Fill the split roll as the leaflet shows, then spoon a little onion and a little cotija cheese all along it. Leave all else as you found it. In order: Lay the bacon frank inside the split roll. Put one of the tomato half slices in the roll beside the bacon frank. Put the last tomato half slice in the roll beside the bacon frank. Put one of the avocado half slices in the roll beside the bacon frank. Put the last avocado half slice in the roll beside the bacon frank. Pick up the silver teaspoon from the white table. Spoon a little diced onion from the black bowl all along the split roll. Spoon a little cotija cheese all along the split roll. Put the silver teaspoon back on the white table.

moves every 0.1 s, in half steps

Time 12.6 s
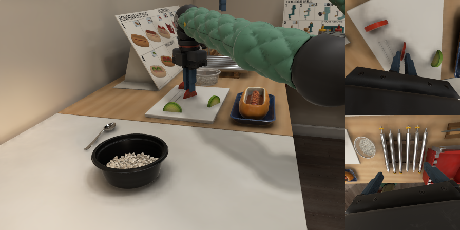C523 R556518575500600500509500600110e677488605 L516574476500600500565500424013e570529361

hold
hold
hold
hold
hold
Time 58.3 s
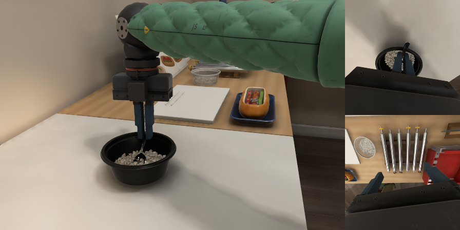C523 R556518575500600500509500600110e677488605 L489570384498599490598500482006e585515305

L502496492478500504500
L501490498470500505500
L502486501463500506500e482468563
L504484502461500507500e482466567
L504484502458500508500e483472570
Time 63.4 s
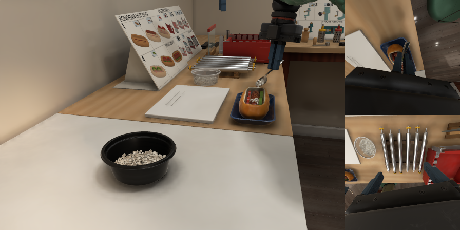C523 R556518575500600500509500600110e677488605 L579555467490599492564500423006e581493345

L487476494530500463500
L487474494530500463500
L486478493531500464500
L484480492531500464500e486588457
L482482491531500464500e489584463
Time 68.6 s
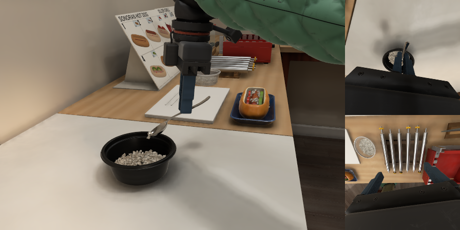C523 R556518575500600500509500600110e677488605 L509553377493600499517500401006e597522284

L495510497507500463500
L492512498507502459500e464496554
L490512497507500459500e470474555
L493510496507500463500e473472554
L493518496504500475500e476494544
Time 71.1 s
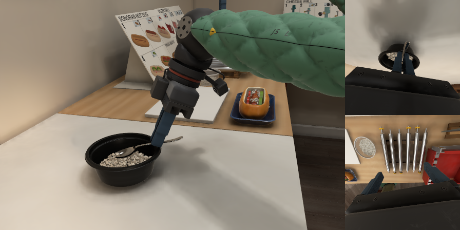C523 R556518575500600500509500600110e677488605 L495567374456589492517500401006e599521281

L506484501494500539500e516494481
L510474503496500530500
L515466505498500517500
L532474521498498508500
L552486539
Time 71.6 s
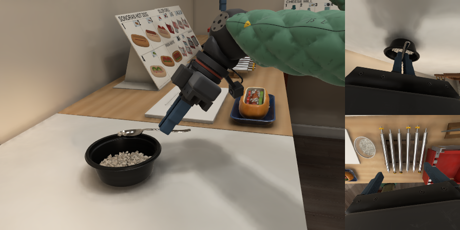C523 R556518575500600500509500600110e677488605 L500562378439579490517500402006e603518277

L568492556501496498500
L575494565
L576494567499496497500e474484538
L576494567499494497500e472482542
L576494567501494498500e472486542
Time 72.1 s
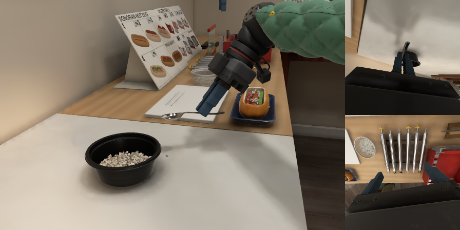C523 R556518575500600500509500600110e677488605 L520561396441580487522500402006e599513284

L578496568502496496500e471484548
L576496567502496496500
L576496567501496498500e473468558
L578496568501496498500e473464563
L578494568499496497500e469476565
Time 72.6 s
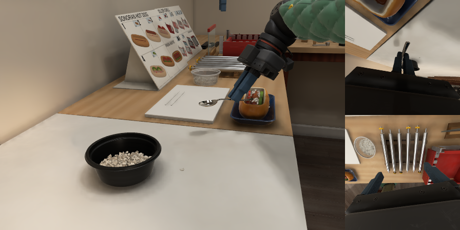C523 R556518575500600500509500600110e677488605 L539560413442581486525501403006e593505297

L578494568499496497500e468484569
L576496567501496498500e469486572
L575496565502494496500
L578494568
L578496568501496498500
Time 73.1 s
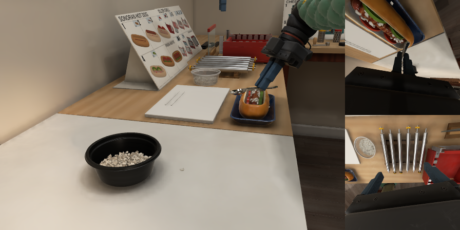C523 R556518575500600500509500600110e677488605 L560559432445582483529500404006e585500316

L576496567501496498500
L576494567501496498500e489458593
L573496564501496498500e503436593
L560496550502496496500e499462573
L543498535502498492500e491498545
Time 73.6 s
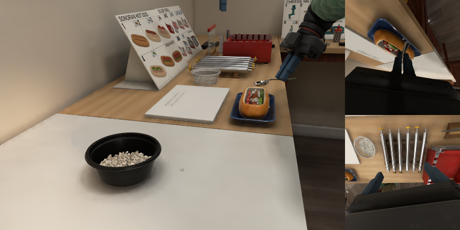C523 R557518576500600500509500600110e677488605 L580559451448583482533500406006e584489338

L521502515504498487500e488520514
L505506503506498483500
L499502497505500489500
hold
hold
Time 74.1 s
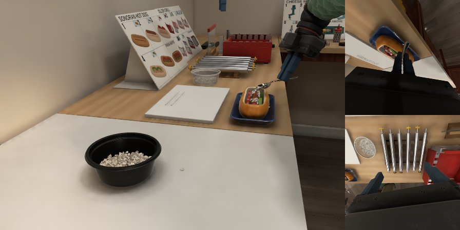C523 R556518575500600500509500600110e677488605 L581560452456588484534500406006e582492338

L504498500500500500500
hold
hold
L499490497505500489500
L501484498510500476500
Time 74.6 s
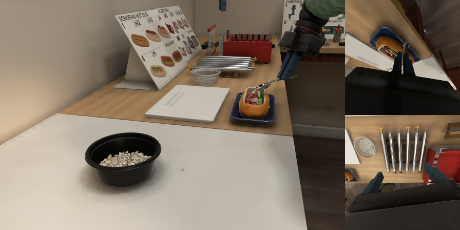C523 R556518575500600500509500600110e677488605 L581559452461591486534500406006e582494337

L497480496513500464500
L496478498514500458500
L492476498515500456500
L489476499517500457500e488560476
L485476499518500455500e488562480
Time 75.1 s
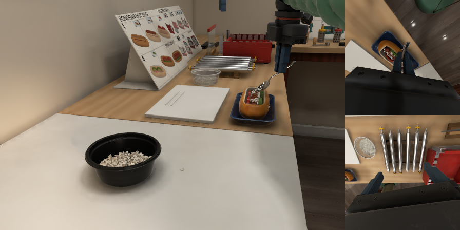C523 R556518575500600500509500600110e677488605 L579554452499600500534500406006e579507327

L482474500516500454500
L479476501515500456500
L479480501517500457500
L478482500517500457500e487568500
L476484499516500454500e487566509
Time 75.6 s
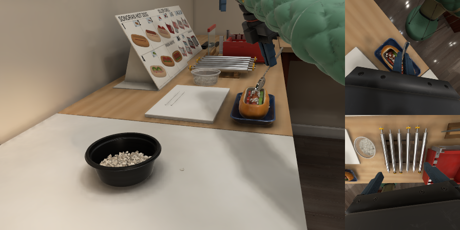C523 R556518575500600500509500600110e677488605 L572548452540590515534500406006e576524324

L478484500515500456500
L476488499516500454500
L475490496516500454500
L475496492517500457500e492572516
L478498491513500464500e494554513
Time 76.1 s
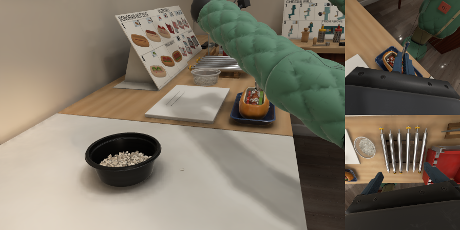C523 R556518575500600500509500600110e677488605 L565547452573563526534500406006e574543325

L484498492508500475500e496540512
Re486496497 L493496496504500487500e496526513
L501498498501500498500
L510490503496500513500
L518488505490500529500
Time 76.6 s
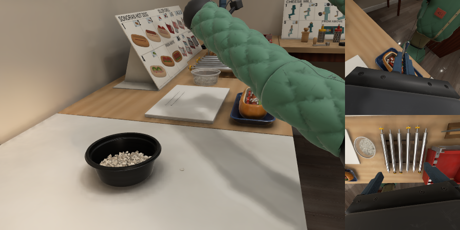C523 R556518575500600500509500600110e677489605 L564546452574561527534500406006e574546326

L528484507485500544500e500424509
L532482507479496555500
L519484498478482552500
L499490488479466541500
L477494475485450526500e522440464
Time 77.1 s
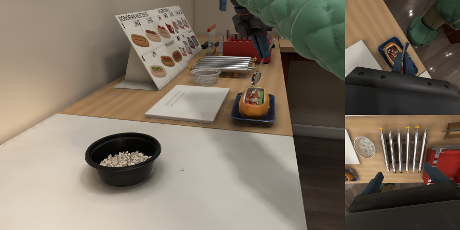C523 R556518575500600500509500600110e677488605 L568543452538590521550499414006e577523322

L462498468491440513500e523464454
L454498463494434508500e524474452
L454500466495434506500e523472458
L454498466493436505500e522472464
L453498465494436504500e521472472
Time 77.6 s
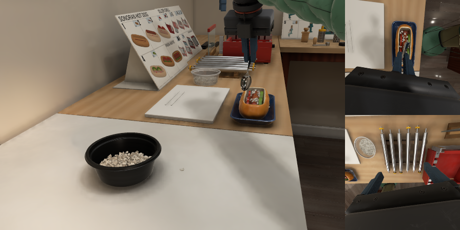C523 R556518575500600500509500600110e677488605 L554544443515594531591499459006e585513308

L448498461492434503500e521468477
L448500461492436503500e519466485
L446500457492434503500
L446500455491436500500
L445498454491434500500e511470501
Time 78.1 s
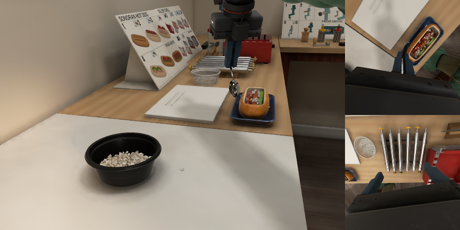C523 R556518575500600500509500600110e677488605 L539544432496596527598499520006e591504301

L444498452492434498500e509468504
L445500450492436498500e505476507
L444500447493434496500e504478511
L445500445494436495500e502480514
L446498442494436495500e499482515
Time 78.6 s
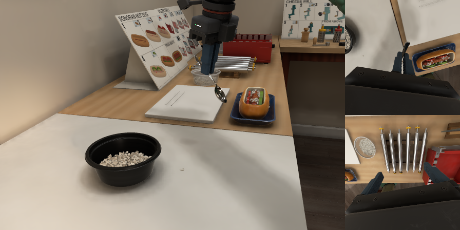C523 R556518575500600500509500600110e677488605 L523545418487598514567498574006e595495301

L446500439494434495500e496486516
L448500438495434493500e496488516
L452500436496434494500e495494515
L453500434496436494500e495496515
L454500432497434492500e493498514
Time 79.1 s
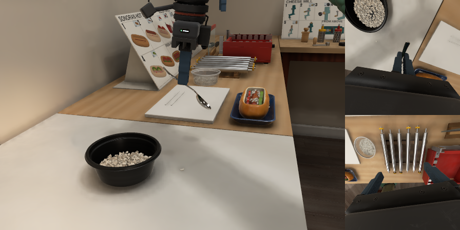C523 R556518575500600500509500600110e677489605 L509546402489599503517499599006e596491302

L458500432500434491500e491502513
L461500431502436492500e493504510
L463500430501434494500e495506506
L466500429501434494500e493508505
L470502431504436493500e495510502
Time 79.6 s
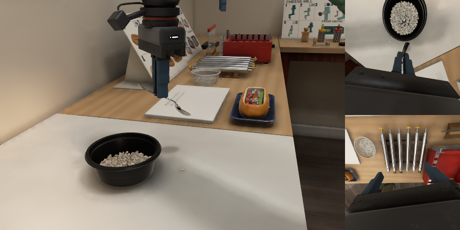C523 R556518575500600500509500600110e677488605 L498547384496600499456499590006e597491301

L472502430505434494500e494512499
L476500432505434494500e495514497
L480500436507436495500e495514497
L481502439506436496500e498512495
L482500437506434496500e500512491
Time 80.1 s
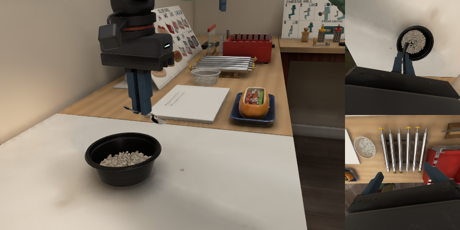C523 R556518575500600500509500600110e677489605 L490548365502600505409499541006e599492297

L485500441508434497500e501512489
L488502445509436500500e502510487
L488502449509436500500e504510487
L490500457507442499500e502508492
L492502467506452501500e497508496
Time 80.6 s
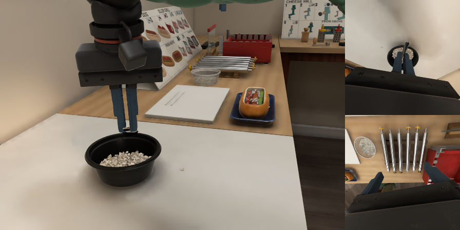C523 R556518575500600500509500600110e677489605 L486549352498599512401500488006e603493291

L496508480504470500500
L500518491
L502514496500498500500
hold
hold
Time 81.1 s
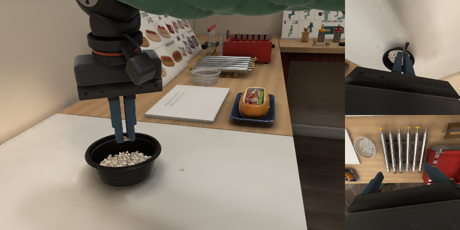C523 R556518575500600500509500600110e677489605 L485552350497599513403500474006e603494289

hold
L491498496500514500500
L477498493500532500500
L463498493500548500500e454532546
L456498494497556501500e448530559
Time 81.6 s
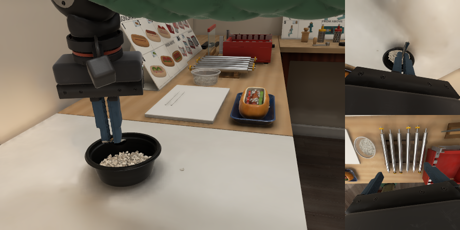C523 R556518575500600500509500600110e677489605 L479552349501599514400500502006e599497293

L462500499488548501500e454520564
L477502502478534504500e463504560
L492504507467518508500e476488553
L503506508462504510500e483476552
L506508510459500511500
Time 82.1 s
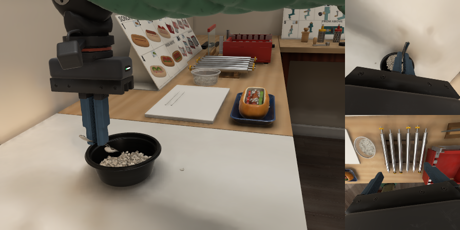C523 R556518575500600500509500600110e677489605 L475555350497599487403500523006e593494305

L505514512460500509500
L505518512470500507500
L506526510480500504500
L504528509
L505530512502500501500e482520518
